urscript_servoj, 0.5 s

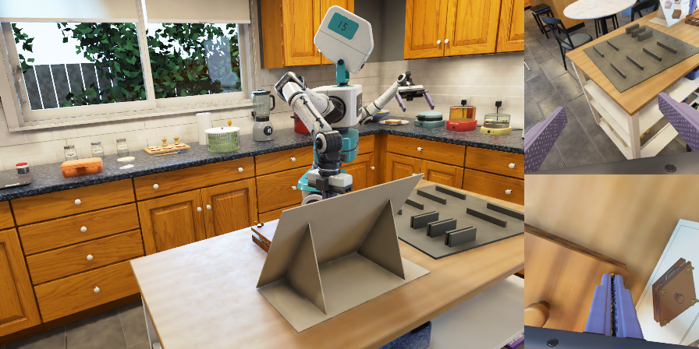R joints 35 120 -79 82 125 -58 70, 143 -720 74, 0 -1 -100, 90 -44 1, 3. L joints 20 63 18 109 120 -92 140, 405 281 313, 27 -82 -50, -95 -30 -3, 128. Torso joints 398. Base. Camera 335 -1721 535, -36 89 -28, 93 36 -6
servoj([0.6135, 2.1009, -1.3862, 1.4247, 2.1877, -1.0164, 1.2168]) # right
rq_move(248) # right
servoj([0.3465, 1.0942, 0.3198, 1.9012, 2.1016, -1.6011, 2.4393]) # left
rq_move(0) # left
set_torso([0.398])
set_base([0.000, 0.000, 0.0000])

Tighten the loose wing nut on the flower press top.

servoj([0.5427, 2.0991, -1.3735, 1.4144, 2.2526, -0.9881, 1.5967]) # right
servoj([0.3496, 1.0956, 0.3166, 1.9021, 2.1019, -1.5997, 2.4411]) # left
set_base([0.000, 0.000, 0.0003])
